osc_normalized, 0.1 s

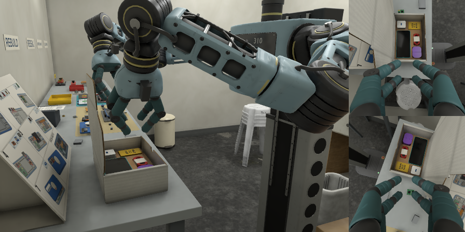R 539 -118 1024, -6 40 -91, 96 26 6, 20, tips 19 -18 131, 19 18 131, -19 18 131, -19 -17 131. L 545 181 1017, 0 -47 -88, -100 0 0, 22, tips 19 19 131, 19 -19 131, -19 -19 131, -19 19 131. Base. Camera 669 689 1166, -37 -89 -26, -92 38 0

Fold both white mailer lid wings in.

[0.051, -0.031, 0.031, 0.013, 0.014, -0.075, 0.64, 0.000, 0.000, 0.000, 0.000, 0.000, 0.000, 0.000, 0.000, 0.000, 0.000, 0.000, 0.000, 0.047, 0.018, 0.038, 0.000, 0.000, 0.000, 0.63, 0.000, 0.000, 0.000, 0.000, 0.000, 0.000, 0.000, 0.000, 0.000, 0.000, 0.000, 0.000, 0.000, 0.000, 0.000]
